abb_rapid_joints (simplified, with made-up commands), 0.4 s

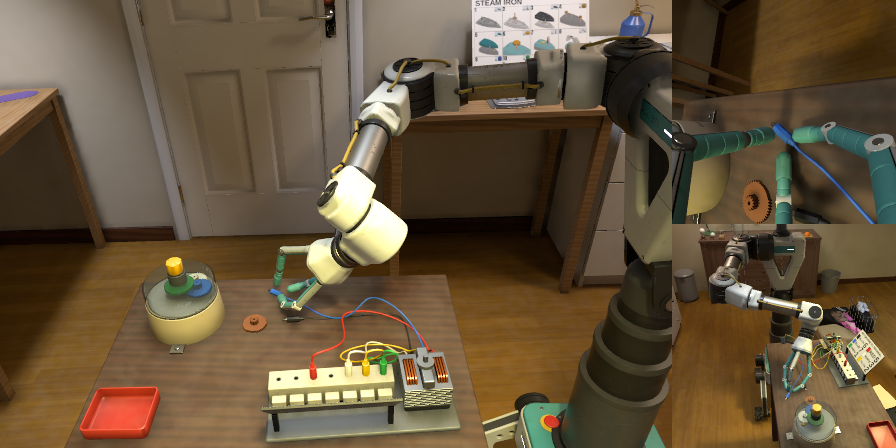R joints 90 14 -98 89 -138 94 108, 676 -31 24, 61 -35 -71, -61 36 -71, 20, tips 0 -17 198, 14 8 198, -13 8 198. Torso joints 289. Camera 506 773 719, 6 -83 -56, -100 -5 -4
MoveAbsJ [90.0,13.8,-98.4,88.8,-138.0,94.1,108.0], v10, fine, tool0;
g_MoveTo 19.7;
Set_thumb [0.0,-17.0,198.2];
Set_index [14.1,8.2,197.9];
Set_middle [-13.5,7.6,197.9];
Set_torso [288.6];

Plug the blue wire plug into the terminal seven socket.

MoveAbsJ [88.7,13.7,-99.0,87.1,-139.2,92.4,107.9], v40, fine, tool0;
g_MoveTo 26.8;
Set_thumb [0.0,-19.5,199.5];
Set_index [17.3,10.4,199.9];
Set_middle [-17.0,10.8,199.8];
